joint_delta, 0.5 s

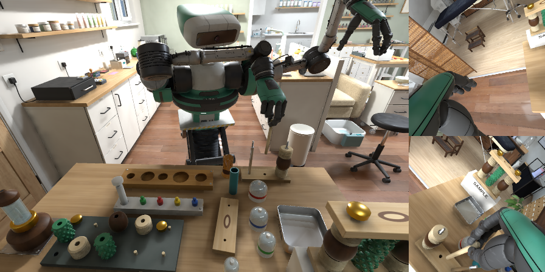R joints 122 2 -88 98 77 -91 92, 409 151 233, 0 0 -100, 100 7 0, 1, tips 15 38 124, 24 53 125, 6 55 125, -10 43 56, -22 41 51. L joints 160 84 -93 103 88 -116 30, 342 448 431, 0 0 -100, -95 -30 0, 96, tips 15 12 123, 21 -106 124, 4 -106 125, -13 -107 122, -28 -104 102. Torso joints 238. Base. Camera 949 -157 530, -85 13 -51, 17 99 -2

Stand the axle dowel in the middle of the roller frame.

R453498437541441543558499t499507498i500499500m500494497r500500500l500500500 L499501500501500500500500 B500500500
